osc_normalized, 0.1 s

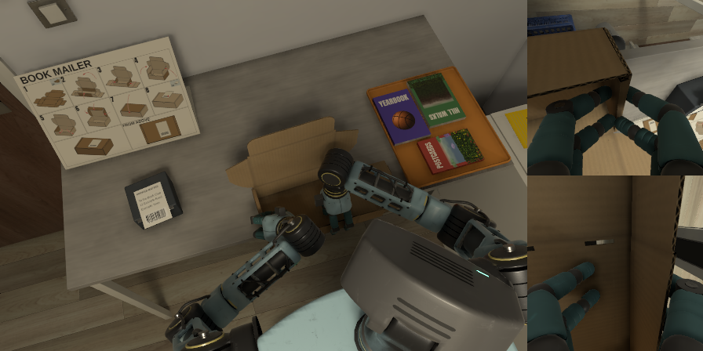R 374 -84 901, -19 0 -98, -98 1 19, 47, tips 18 -30 129, 19 33 131, -19 34 131, -19 -27 130. L 398 97 949, 52 30 -80, -6 95 32, 8, tips 19 13 131, 19 -11 130, -19 -7 128, -19 7 124. Base. Camera 22 112 1977, 44 -4 -90, -26 -96 -9

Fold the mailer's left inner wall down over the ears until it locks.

[0.000, 0.000, 0.000, 0.000, 0.000, 0.000, 0.16, 0.000, 0.016, -0.002, 0.000, -0.025, -0.002, 0.000, -0.023, -0.002, 0.000, 0.016, -0.001, -0.001, -0.003, 0.015, -0.003, -0.015, 0.000, 0.69, 0.000, 0.016, 0.001, 0.000, -0.020, 0.001, 0.000, -0.014, 0.001, 0.000, 0.015, 0.002, 0.000, 0.000, 0.000]
